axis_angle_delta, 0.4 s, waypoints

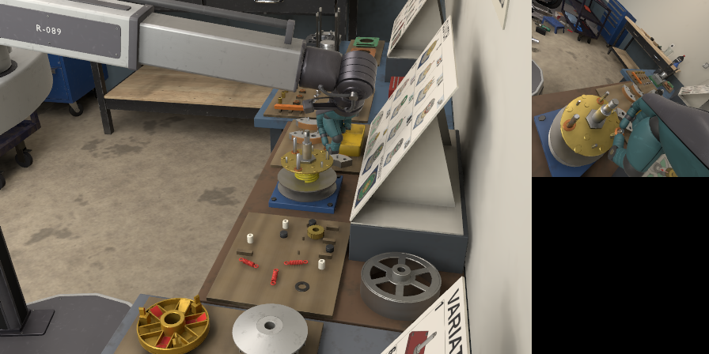R 739 18 106, 1 0 -100, -21 98 0, 0, tips 18 35 104, 19 60 104, 7 32 70, -8 29 64, -17 31 57. Base. Camera 625 -1052 660, -2 87 -50, 100 0 -4

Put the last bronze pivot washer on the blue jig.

position: 0.0 0.0 -1.0; gripper: 0.0; thumb: 0.0 0.0 -0.1; index: 0.0 -0.4 -0.2; middle: 0.0 0.1 0.4; ring: -0.1 0.1 0.2; little: 0.1 0.0 0.3
base: 0.0 0.0 0.0
